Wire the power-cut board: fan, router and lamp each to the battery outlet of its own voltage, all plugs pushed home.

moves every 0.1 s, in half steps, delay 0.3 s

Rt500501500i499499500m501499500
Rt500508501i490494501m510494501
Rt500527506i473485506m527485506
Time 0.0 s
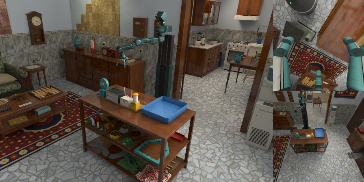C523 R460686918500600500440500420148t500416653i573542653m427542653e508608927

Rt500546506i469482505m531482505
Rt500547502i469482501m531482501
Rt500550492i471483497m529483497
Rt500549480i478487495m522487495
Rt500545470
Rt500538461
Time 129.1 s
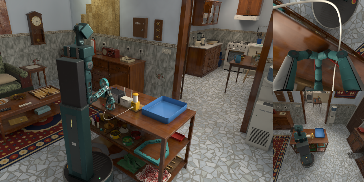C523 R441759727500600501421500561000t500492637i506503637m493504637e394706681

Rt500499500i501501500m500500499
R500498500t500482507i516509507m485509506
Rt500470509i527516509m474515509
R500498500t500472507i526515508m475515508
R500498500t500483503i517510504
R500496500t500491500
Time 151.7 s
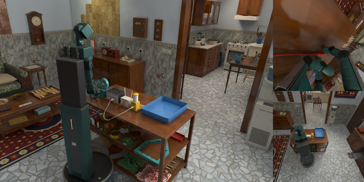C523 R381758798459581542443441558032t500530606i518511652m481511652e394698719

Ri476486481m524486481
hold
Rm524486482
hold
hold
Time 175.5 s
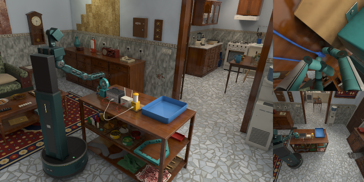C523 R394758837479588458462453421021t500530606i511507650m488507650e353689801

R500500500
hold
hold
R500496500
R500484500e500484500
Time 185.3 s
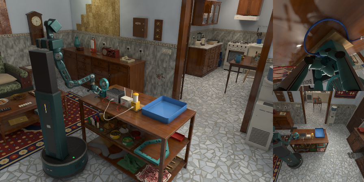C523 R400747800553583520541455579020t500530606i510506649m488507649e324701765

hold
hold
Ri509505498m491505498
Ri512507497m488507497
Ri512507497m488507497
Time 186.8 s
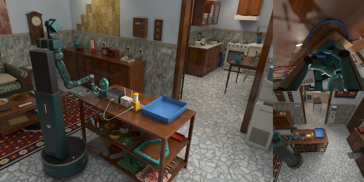C523 R399747799553582520540454579035t500530606i521512652m480512652e322702763

R480468489507498489500
R471464496518516487500
R469472512529536490500
R472480528535550491500
R473486540536556495500
R476488546536560499500
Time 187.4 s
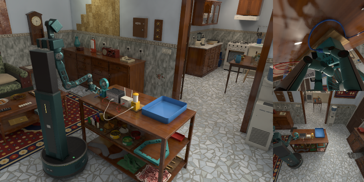C523 R394740799562575523545442568035t500530606i521512653m480512652e315703759

R476490546533562502500
R478492543531560508500
R479492541532560514500
R481492541531562518500
R484494545527562519500
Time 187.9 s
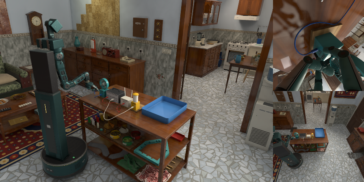C523 R388737809572569509568428517035t500530606i521512653m480512652e315703762

R482496547513564518500
R483498549501564520500
R483502551491564523500
R484506549487562526500
R484508549491564521500
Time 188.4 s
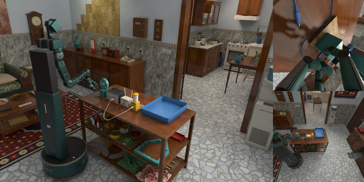C523 R383736819560579487573439468035t500530606i521512653m480512652e323699775

R484512547498566514500
R484520545503568504500
R484524543505566495500
R487526536505558491500
R492526527503546492500
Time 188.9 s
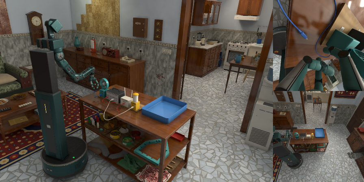C523 R378739831528585455553447434035t500530606i521512653m480512652e334687793

R495530519501528496500
R495532511
R497522505
hold
hold
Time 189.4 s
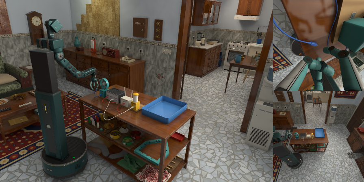C523 R375746839512585448519447418035t500530606i521512653m480512652e336682799

hold
R502514500
R502528500
R502534500
R500530500
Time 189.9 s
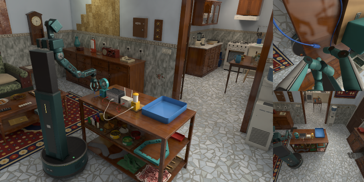C523 R375749839512585448520447417035t500530606i521512653m480512652e336682799

R500524500
R500520500
R500516500
R500512500
R500506500500498500500
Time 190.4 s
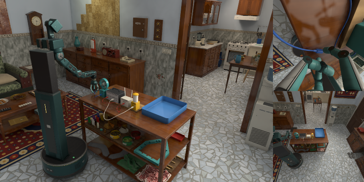C523 R375756839512585448520447418035t500530606i521512653m480512652e337681801

hold
R500500500
hold
Ri492495500m509495500
Ri477487488m524486487
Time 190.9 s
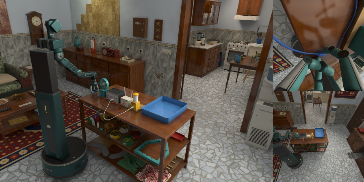C523 R375758839513585448520447418035t500530606i521512653m480512652e337680801

Ri476486486m524486486
Ri476486482m523487483
Ri476486481m524486481
hold
hold
hold
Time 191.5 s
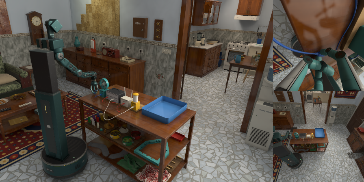C523 R375758839513585448520447418020t500530606i512507650m490506649e337680801

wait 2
R500482500500498500500
R498462498500494500500
R496452484502488498500
R491450467503482495500
R489454449503478494500
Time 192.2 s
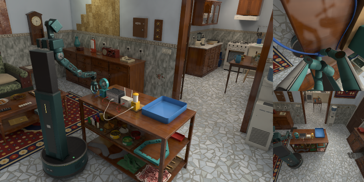C523 R375756839513585449521447418020t500530606i512507649m490506649e336682800

R485458435505474493500
R483460424507470491500
R482458414507466491500
R487456403507462489500
R494458396507458489500
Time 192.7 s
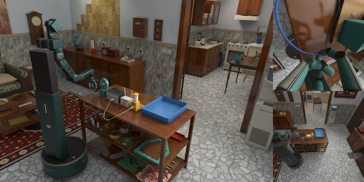C523 R372743826529586458536450421020t500530606i512507649m490506649e326696782

R513470391500452482500
R533482390492448475500
R546490391486446474500
R552492394483446476500
R558492397481444480500
